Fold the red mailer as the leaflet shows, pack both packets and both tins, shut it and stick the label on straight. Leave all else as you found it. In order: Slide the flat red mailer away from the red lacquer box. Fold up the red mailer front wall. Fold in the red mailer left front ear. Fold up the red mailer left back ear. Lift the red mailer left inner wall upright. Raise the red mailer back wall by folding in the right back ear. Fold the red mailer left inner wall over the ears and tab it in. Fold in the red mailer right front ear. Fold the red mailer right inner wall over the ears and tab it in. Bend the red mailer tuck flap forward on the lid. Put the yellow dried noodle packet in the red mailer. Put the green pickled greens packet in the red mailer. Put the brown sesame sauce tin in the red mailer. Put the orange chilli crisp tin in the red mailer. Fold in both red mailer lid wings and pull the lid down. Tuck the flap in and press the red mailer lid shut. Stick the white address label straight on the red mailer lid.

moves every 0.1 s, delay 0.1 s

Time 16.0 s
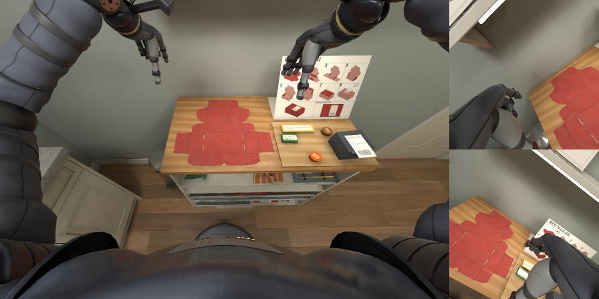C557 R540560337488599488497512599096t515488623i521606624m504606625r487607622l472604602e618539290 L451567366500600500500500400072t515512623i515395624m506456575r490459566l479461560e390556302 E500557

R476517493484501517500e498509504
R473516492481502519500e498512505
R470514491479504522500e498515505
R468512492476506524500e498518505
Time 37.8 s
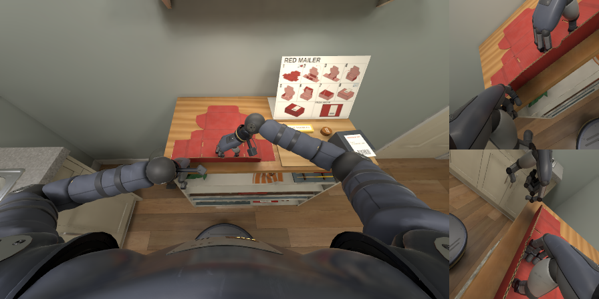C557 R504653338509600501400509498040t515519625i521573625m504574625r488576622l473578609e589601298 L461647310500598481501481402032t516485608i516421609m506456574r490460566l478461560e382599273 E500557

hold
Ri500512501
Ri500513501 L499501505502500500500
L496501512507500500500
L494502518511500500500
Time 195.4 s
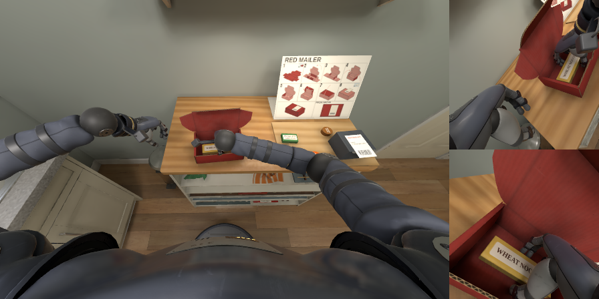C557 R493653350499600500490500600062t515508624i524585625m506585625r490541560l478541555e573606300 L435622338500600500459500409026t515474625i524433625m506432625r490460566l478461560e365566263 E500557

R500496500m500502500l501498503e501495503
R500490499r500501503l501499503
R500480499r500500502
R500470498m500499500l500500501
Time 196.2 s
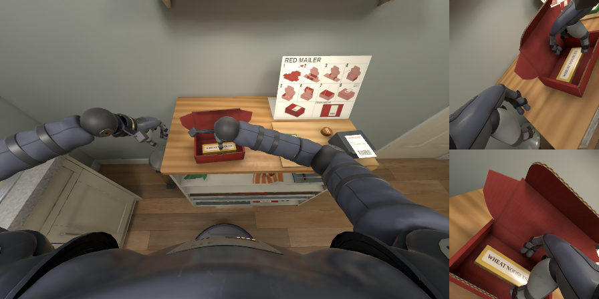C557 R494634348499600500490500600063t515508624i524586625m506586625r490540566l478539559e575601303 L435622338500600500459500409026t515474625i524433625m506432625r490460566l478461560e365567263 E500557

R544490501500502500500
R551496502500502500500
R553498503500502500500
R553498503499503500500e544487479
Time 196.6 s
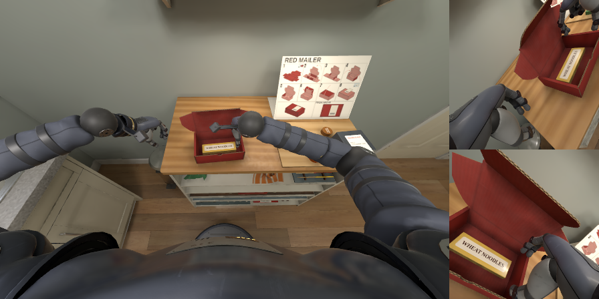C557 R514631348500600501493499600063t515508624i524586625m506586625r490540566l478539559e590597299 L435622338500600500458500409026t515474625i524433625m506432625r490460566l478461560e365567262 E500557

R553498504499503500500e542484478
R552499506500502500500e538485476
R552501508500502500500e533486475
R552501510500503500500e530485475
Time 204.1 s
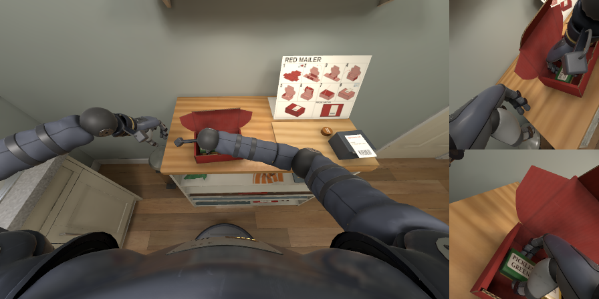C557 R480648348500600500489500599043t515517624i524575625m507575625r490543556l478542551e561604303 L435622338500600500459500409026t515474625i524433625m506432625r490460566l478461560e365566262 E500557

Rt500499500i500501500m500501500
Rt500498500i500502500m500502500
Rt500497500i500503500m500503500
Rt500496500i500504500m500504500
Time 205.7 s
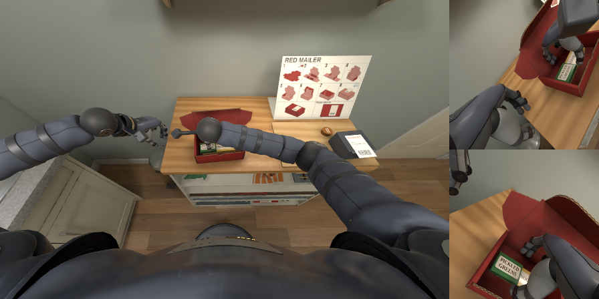C557 R483633346501600501491499600062t515508624i524585626m507586625r490540566l478539559e563600306 L435622338500600500459500409026t515474625i524433625m506432625r490460566l478461560e365566263 E500557

R547494505499505495500
R551498505499506494500e534493496
R552499505500507494500e533491495
R551498505500507494500
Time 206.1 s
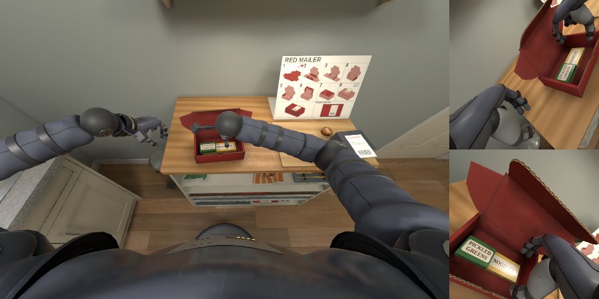C557 R504630347509600500499501600062t515508624i524585626m507586625r490540566l478539559e576598305 L435622338500600500458500409026t515474625i524433625m506432625r490460566l478461560e365566262 E500557

R551498505500506494500
R551499505500506494500
R551499505499506494500
R551499506499506495500e532488487
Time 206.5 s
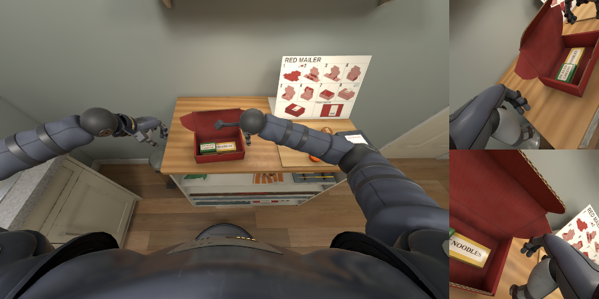C557 R527630350517599498509500600062t515508624i524585626m507586625r490540566l478539559e591595300 L435622338500600500459500409026t515474625i524433625m506432625r490460566l478461560e365566263 E500557

R551500508500506496500e532487485
R551500510500505497500e530488483
R551501511500505497500e528489482
R551502512500505498500e526489481
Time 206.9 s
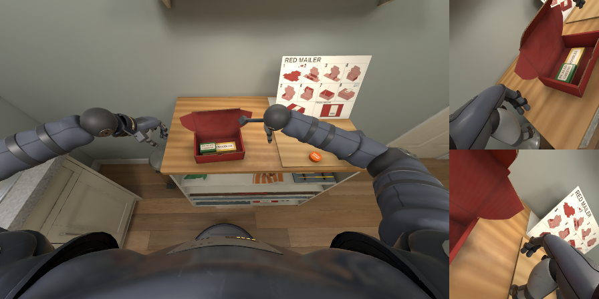C557 R550630353522597496517500598062t515508624i524585626m507586625r490540566l478539559e605590294 L435622338500600500459500409026t515474625i524433625m506432625r490460566l478461560e365566262 E500557

R551502513500505499500e526488480
R551502513500504500500
R550503513500504500500
R550503513500505500500
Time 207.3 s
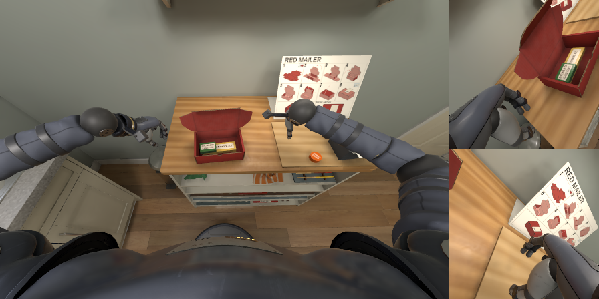C557 R573631359523597494524500597062t515508624i524585626m507586625r490540566l478539559e616584285 L435622338500600500459500409026t515474625i524433625m506432625r490460566l478461560e365566262 E500557

R551502513500505500500
R551502514501504500500
R551503514501504500500
R550502513500504500500e508490493
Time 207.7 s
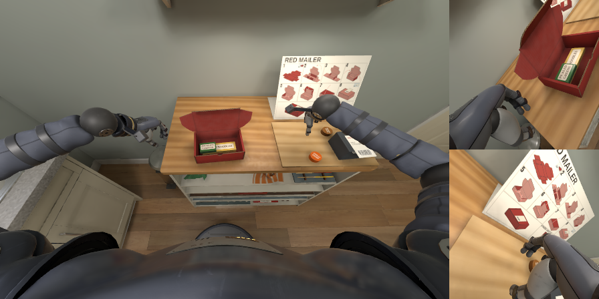C557 R595632365523597493531500595062t515508624i524585626m507586625r490540566l478539559e622581278 L435622338500600500459500409026t515474625i524433625m506432625r490460566l478461560e365566263 E500557

R550502513500504500500
R550502514501505500500
R549504513501505499500
R541508510500503499500
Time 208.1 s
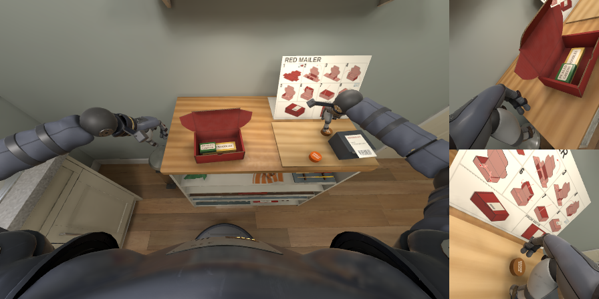C557 R618633371522597491538500593062t515508624i524585626m507586625r490540566l478539559e624578276 L435622338500600500459500409026t515474625i524433625m506432625r490460566l478461560e365566263 E500557

R529515507500502500500
R516523504
R505527502
R500518500
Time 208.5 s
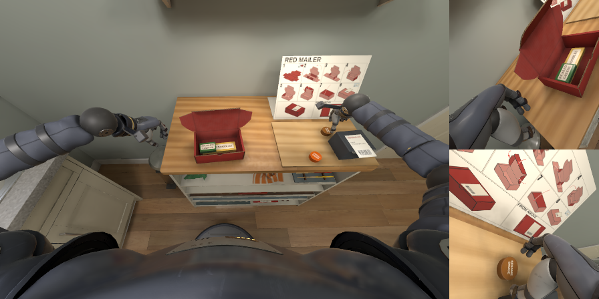C557 R629641374521597490540500592062t515508624i524585626m507586625r490540566l478539559e623579277 L435622338500600500459500409026t515474625i524433625m506432625r490460566l478461560e365566263 E500557

hold
hold
R500499500
R500500500
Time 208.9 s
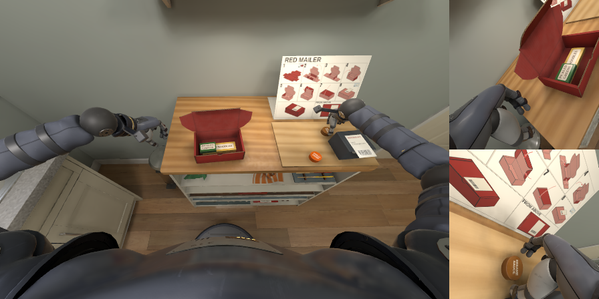C557 R629644374522597491540500592062t515508624i524585626m507586625r490540566l478539559e622581278 L435622338500600500459500409026t515474625i524433625m506432625r490460566l478461560e365566263 E500557

R500505501
R500510500
R500511500
R500510500500501500500
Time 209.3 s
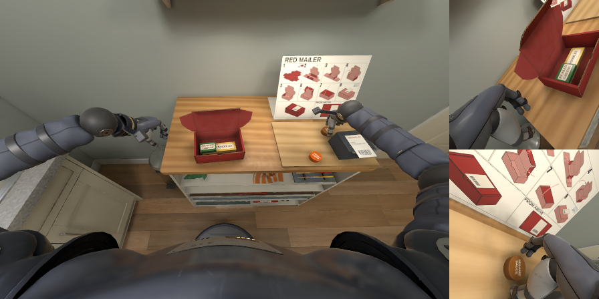C557 R629647374522597491540500592062t515508624i524585626m507586625r490540566l478539559e622582278 L435622338500600500459500409026t515474625i524433625m506432625r490460566l478461560e365566262 E500557

R500510499
R500509499
R500505500
hold
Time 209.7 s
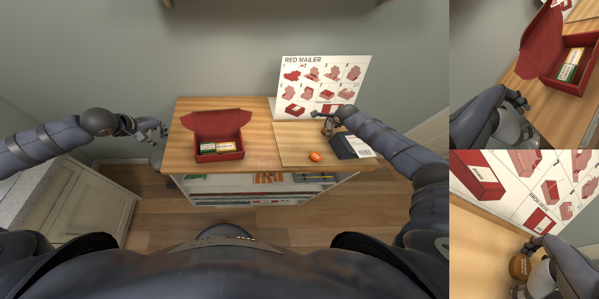C557 R629651374522597490541500591062t515508624i524585626m507586625r490540566l478539559e621584278 L435622338500600500459500409026t515474625i524433625m506432625r490460566l478461560e365566263 E500557

R500501500
hold
Rt500505500i500496500m500496500
Ri500495500m500495500
Rt500505500m500495500
Rt500504500m500495500
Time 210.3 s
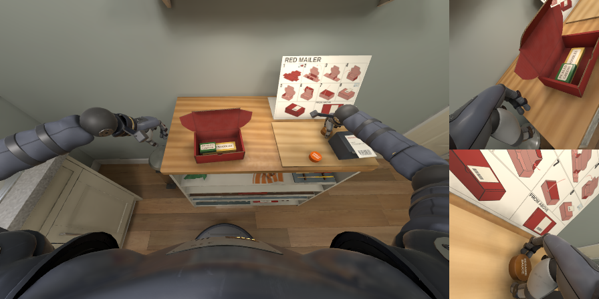C557 R629651374522597491541500591055t515512624i524584626m507582625r490540566l478539559e621584278 L435622338500600500459500409026t515474625i524433625m506432625r490460566l478461560e365566263 E500557

Rt500504500i500495500m500495500
Rt500504500m500495500
Rt500504500i500495500m500495500
Rt500499500m500499500
Ri500495500
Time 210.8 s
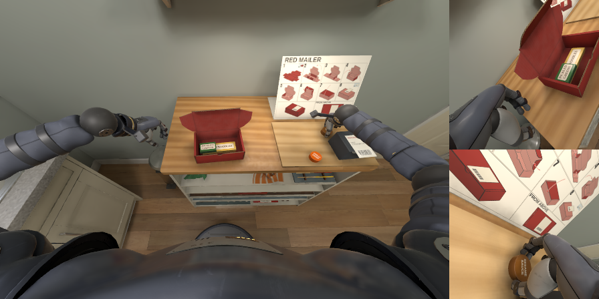C557 R629651374522597491541500591048t515516624i523581626m507576626r490540566l478539559e621584278 L435622338500600500459500409026t515474625i524433625m506432625r490460566l478461560e365566263 E500557

hold
Ri500495500
hold
Ri500495500
Ri500495500
Ri500495500
Ri500494500
hold
Ri500494499
Ri500493499
Ri500493499
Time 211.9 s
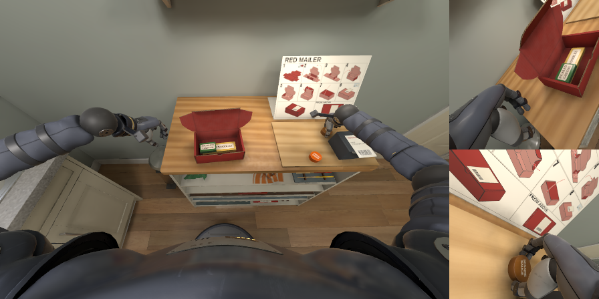C557 R629651374522597491541499591047t515514624i523577626m507576626r490540566l478539559e621584278 L435622338500600500459500409026t515474625i524433625m506432625r490460566l478461560e365566263 E500557

Rt500504500i500498500m500498500
Rt501509499i500496499m500496499r500501498l501500498
Rt501513498i500494499m500494498r500500497
Ri499493499r500500497l501500497
R500500500i499491499m499493499r500500497
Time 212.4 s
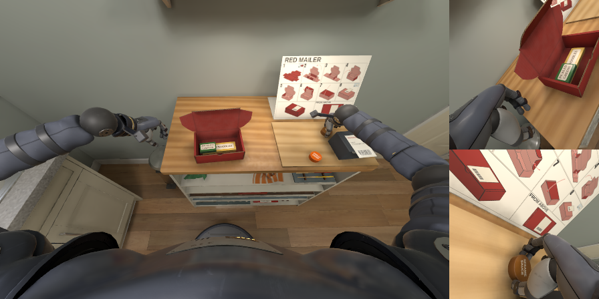C557 R629651374522597491541500591044t515517624i524576625m507575625r490540564l479539558e621584278 L435622338500600500459500409026t515474625i524433625m506432625r490460566l478461560e365566263 E500557

R500493500r500500497l501500498e502495500
R500485500r500500497l500500498e505489498
R500474500t500512499i500493499m500495498r500500497l500500498
R499467499
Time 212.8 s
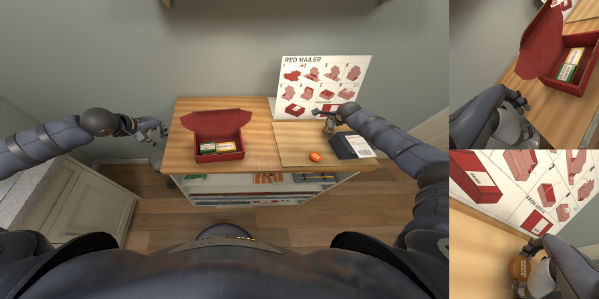C557 R629647374522597490541500591043t515516624i523575626m506574626r490540560l479539555e621582278 L435622338500600500459500409026t515474625i524433625m506432625r490460566l478461560e365566262 E500557

R493469497500498500500r500501497l500501498
R484475496500497500500
R471483493500494500500
R461489489500492500500i499494499r499501499l500501498
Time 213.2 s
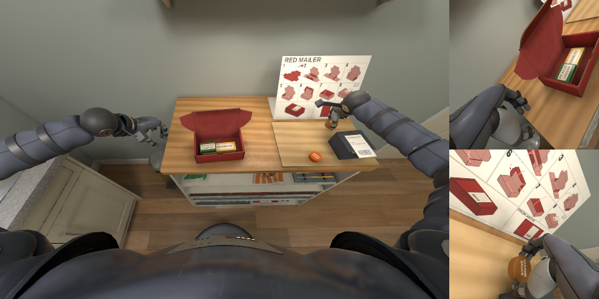C557 R624634373522597492537500593043t515516624i524575626m506574625r490541558l479540553e624577276 L435622338500600500459500409026t515474625i524433625m506432625r490460566l478461560e365566263 E500557

R455495486500491500500
R451497486499491500500
R449498486499490500500r500501499l500501500
R449498486500490500500e497502504
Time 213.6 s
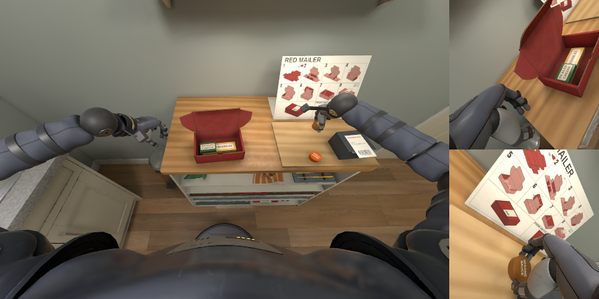C557 R603632367524597495524499597044t515516624i524575626m506574625r490542557l478541551e625578275 L435622338500600500459500409026t515474625i524433625m506432625r490460566l478461560e365567263 E500557

R450498485500490501500
R450497485499490501500
R449498485499490500500
R449498486500490500500
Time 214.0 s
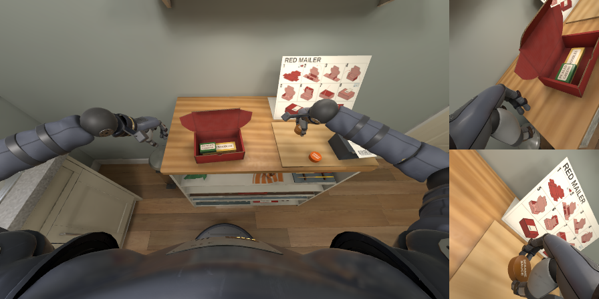C557 R581631360524597498508500600044t515516624i524575626m506574625r490542556l478542551e623580277 L435622338500600500459500409026t515474625i524433625m506432625r490460566l478461560e365567263 E500557

R450498487500491500500
R450499487500492500500e484509518
R449499488500493500500
R449499490500494500500
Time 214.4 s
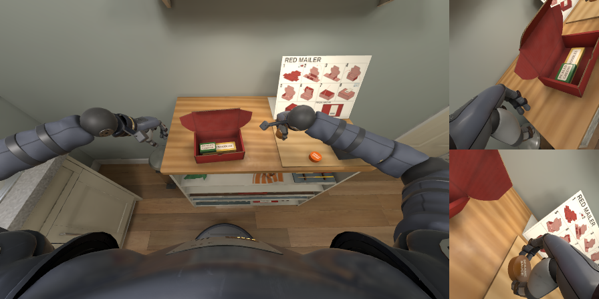C557 R558630354524597502495499600044t515516624i524575626m506574625r490542556l478542551e617584283 L435622338500600500459500409026t515474625i524433625m506432625r490460566l478461560e365566263 E500557

R448500492499496501500
R449501493499498501500
R448501494500499500500e462511525
R448501495e458509525
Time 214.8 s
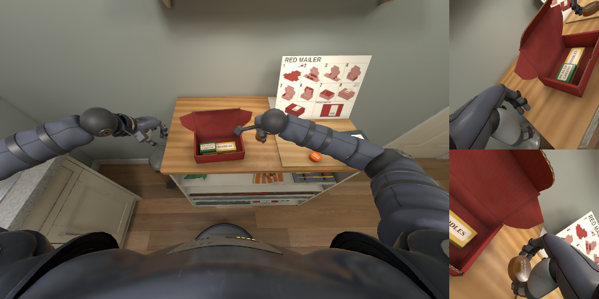C557 R535630351523597502490500599044t515516624i524575626m506574625r490542556l478542551e604591294 L435622338500600500459500409026t515474625i524433625m506432625r490460566l478461560e365567262 E500557

R448501495e456510522
R448502495e454509519
R449502495
R451503495
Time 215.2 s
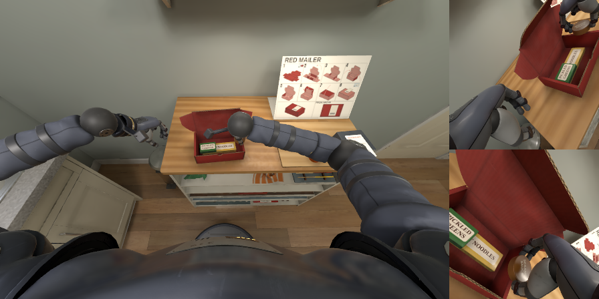C557 R512631349524597503490500599043t515516624i524575626m506574625r490542556l478542551e584595304 L435622338500600500459500409026t515474625i524433625m506432625r490460566l478461560e365567262 E500557

R459508497
R469515500
R483524503
R494529504e495508496
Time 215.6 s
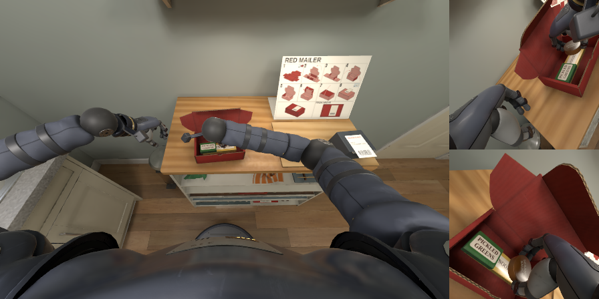C557 R496636348524597503489500599043t515516624i524575626m506574625r490542556l478542551e567598307 L435622338500600500459500409026t515474625i524433625m506432625r490460566l478461560e365567263 E500557

R499525503e500505496
R500517501
R500512500
R501509500
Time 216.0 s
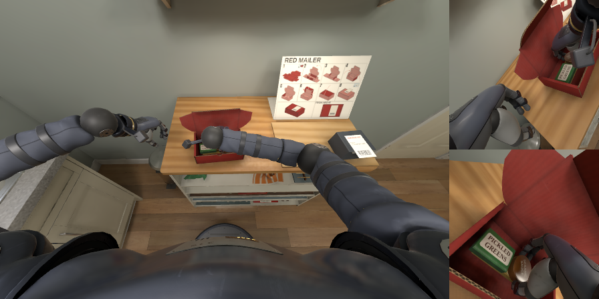C557 R495647349524597503489500599043t515516624i524575626m506574625r490542556l478542551e565601305 L435622338500600500459500409026t515474625i524433625m506432625r490460566l478461560e365567262 E500557

R501505500
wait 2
Rt501506500i499497500m500498500
Rt500499500i500499500m500499500
Rt500499500i500501500m500501500
Rt500497500i500503500m500503500
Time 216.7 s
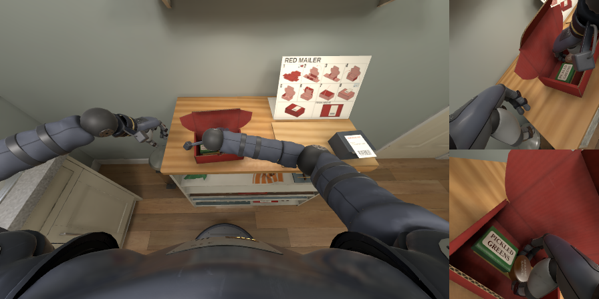C557 R495648349524597503490500599045t515514625i524575626m506575625r490542556l478542551e565602304 L435622338500600500459500409026t515474625i524433625m506432625r490460566l478461560e365567263 E500557

Rt500497500i500504500m500504500
R500500500t500493500i500509500m500509500r500499502l500499501
Rt500495500r500497503l501498505
Rr500499506l500499503
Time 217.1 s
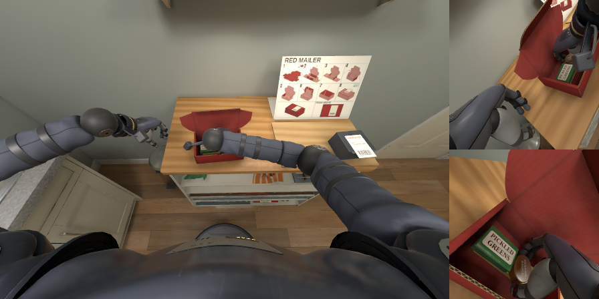C557 R495648349524597503490500599057t514509625i524582626m506582625r490542557l478541552e565602304 L435622338500600500459500409026t515474625i524433625m506432625r490460566l478461560e365567263 E500557

Rm500502500r500499504l501498503
Rt501500500r500500503l501498503
R500496500r500500502
R500490499r500500502l500500502
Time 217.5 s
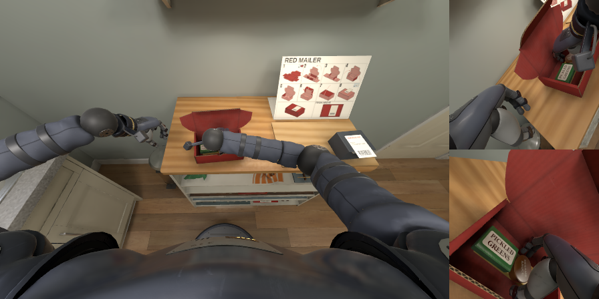C557 R495648349524597503490500599062t515508625i524585626m506585625r490540562l479539557e565602304 L435622338500600500459500409026t515474625i524433625m506432625r490460566l478461560e365567263 E500557

R500480498r500500502l500500502
R501468495r500500502
R508465494r500500502l500500501
R519472496l500501501
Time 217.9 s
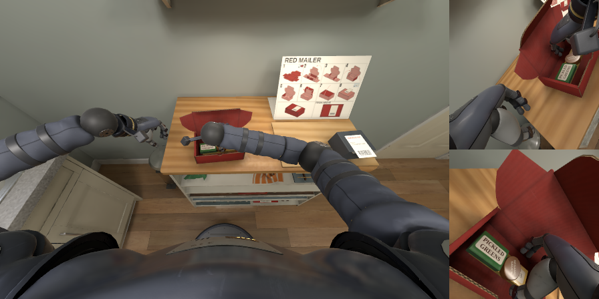C557 R495637348523597503489499599062t515508625i524585626m506585625r490540565l479538559e566600306 L435622338500600500459500409026t515474625i524433625m506432625r490460566l478461560e365567262 E500557

R532482500e530490500
R545492503e542491494
R553497505e548493488
R554498505e549492483
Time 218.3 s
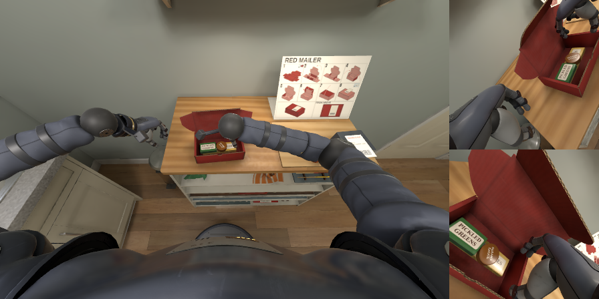C557 R511631348524597503489499599062t515508625i524585626m506585625r490540566l478539560e578596305 L435622338500600500459500409026t515474625i524433625m506432625r490460566l478461560e365566262 E500557

R553498503e547490480
R553498502
R553499500
R553500498
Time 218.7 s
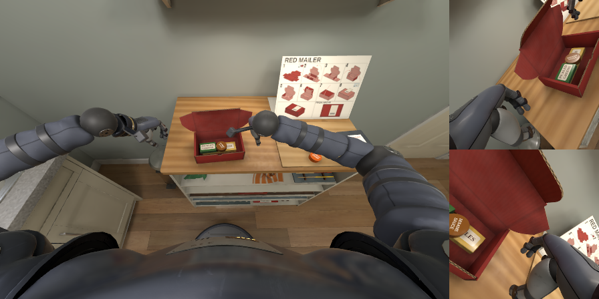C557 R535630350524597503489500599062t515508625i524585626m506585625r490540566l478539560e600592296 L435622338500600500459500409026t515474625i524433625m506432625r490460566l478461560e365566263 E500557

R552502495
R552502492
R552503489e537477462
R552503488
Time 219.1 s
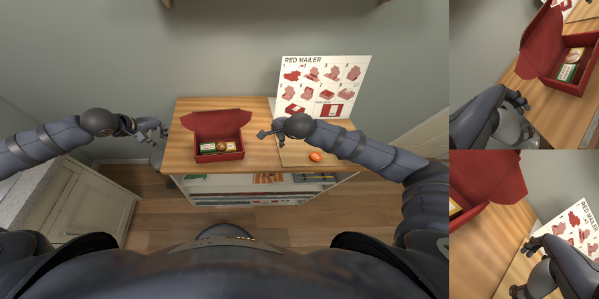C557 R558631347524597503489499599062t515508625i524585626m506585625r490540566l478539560e618586282 L435622338500600500459500409026t515474625i524433625m506432625r490460566l478461560e365567262 E500557

R552504487
R551504487
R551504487
R552504487
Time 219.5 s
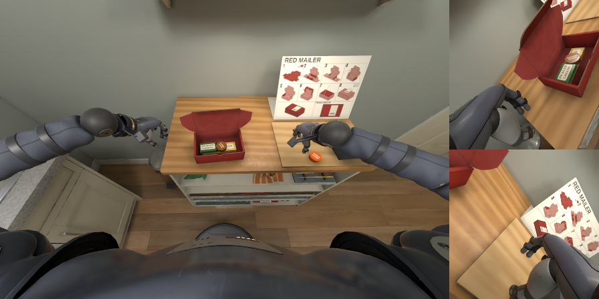C557 R581632341524597503489500599062t515508625i524585626m506585625r490540566l478539560e631574264 L435622338500600500459500409026t515474625i524433625m506432625r490460566l478461560e365567263 E500557

R547507488
R537512490
R524520494
R511527498
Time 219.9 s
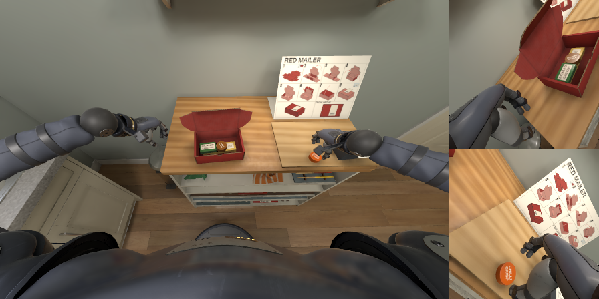C557 R600637337524597503489500599062t515508625i524585626m506585625r490540566l478539560e636563250 L435622338500600500459500409026t515474625i524433625m506432625r490460566l478461560e365567263 E500557

R503524500
R500512500
hold
hold
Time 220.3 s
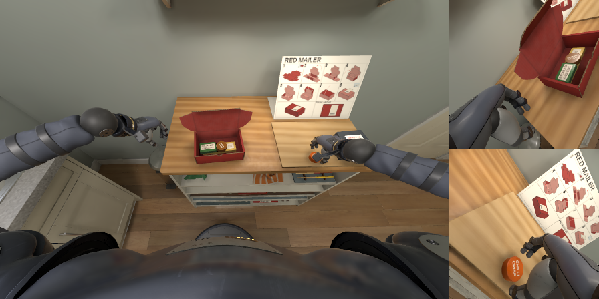C557 R602645336524597503489500599062t515508625i524585626m506585625r490540566l478539560e636565250 L435622338500600500459500409026t515474625i524433625m506432625r490460566l478461560e365567262 E500557

hold
hold
R500505500
R500510500
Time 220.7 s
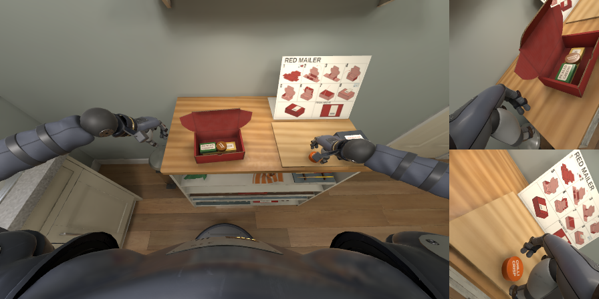C557 R602645336524597503489500599062t515508625i524585626m506585625r490540566l478539560e636565250 L435622338500600500459500409026t515474625i524433625m506432625r490460566l478461560e365567263 E500557

R500511500
R500510501
R499510500
R500509500
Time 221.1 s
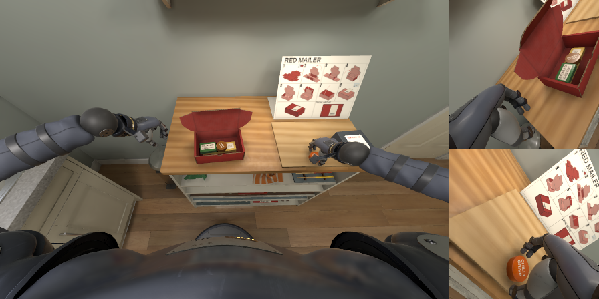C557 R602650336524597503489500599062t515508625i524585626m506585625r490540566l478539560e635567251 L435622338500600500459500409026t515474625i524433625m506432625r490460566l478461560e365567263 E500557

R500505500
hold
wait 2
Rt500505500i500496500m500495500
hold
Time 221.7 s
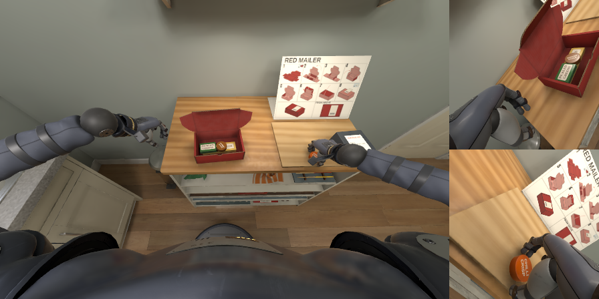C557 R602651336524597503490499599062t515508625i523585626m506585625r490540566l478539560e635569252 L435622338500600500459500409026t515474625i524433625m506432625r490460566l478461560e365567263 E500557

Ri500496500m500495500
Rt500504500i500496500m500495500
Rt500504500i500496500m500495500
Rt500504500i500501500m500495500
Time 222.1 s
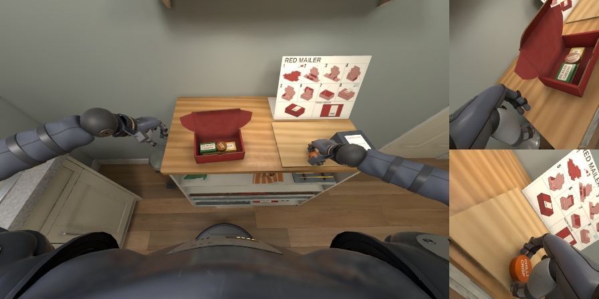C557 R602651336524597503490499599053t515513625i523584626m506579625r490540566l478539560e635569251 L435622338500600500459500409026t515474625i524433625m506432625r490460566l478461560e365567263 E500557

Rt500504500m500495500
Rt500502500i500498500m500499500
Rt500507499i500495500m500498499r500500498l501500498
Rt500511498i500493499m500495498r500500497
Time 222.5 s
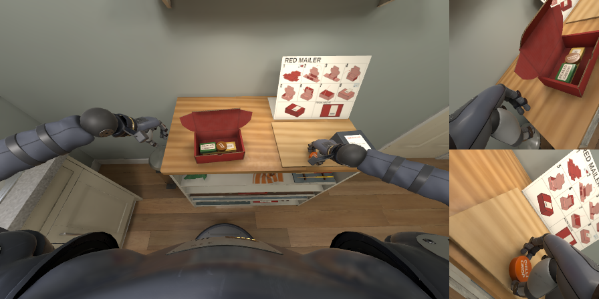C557 R602651336524597503489499599050t516515625i523584626m506576626r490540566l478539560e635569252 L435622338500600500459500409026t515474625i524433625m506432625r490460566l478461560e365567263 E500557

R500497500l501500497
R500490500t500510499i500494500m500491498r500500497
R500480500t499510499m500490498r500500497l501500497
R501471500i500497500m500489498r500500497
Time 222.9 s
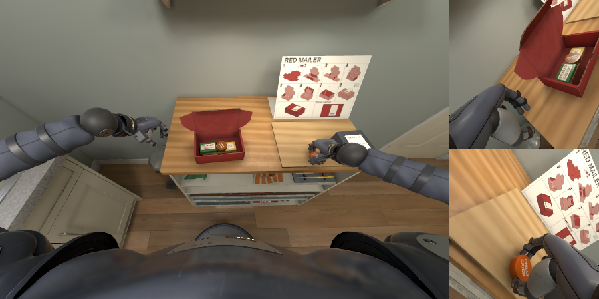C557 R601649336524597503489500599044t516518624i523578625m506577625r490540563l479539557e635568251 L435622338500600500459500409026t515474625i524433625m506432625r490460566l478461560e365567262 E500557

R497469501m500490498r500500497l500500498
R491471503t500512498r500501497l500500498
R481478507
R469485510m500491498r500501498l500501498
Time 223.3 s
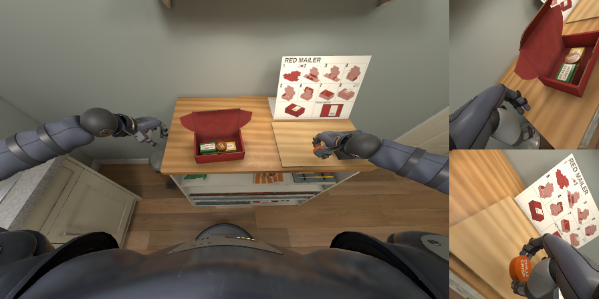C557 R600637337524597503490499599044t515517624i523577625m506576626r490540559l479539554e636563250 L435622338500600500459500409026t515474625i524433625m506432625r490460566l478461560e365567263 E500557

R460491513e491520529
R455495515
R452496517r499501499l500501499
R452497516
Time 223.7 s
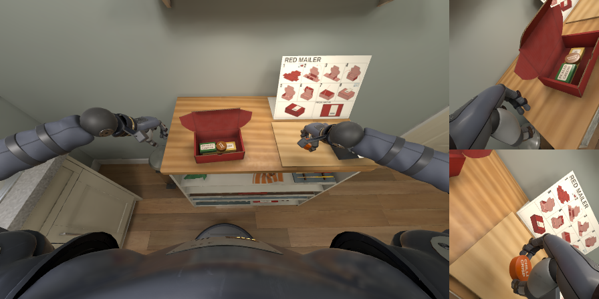C557 R583632342524597503489500599044t516517624i523577625m506576626r490541557l479540552e632571261 L435622338500600500459500409026t515474625i524433625m506432625r490460566l478461560e365566263 E500557

R452496515
R452497513r500501499l500501499
R451498511e469518537
R451499507
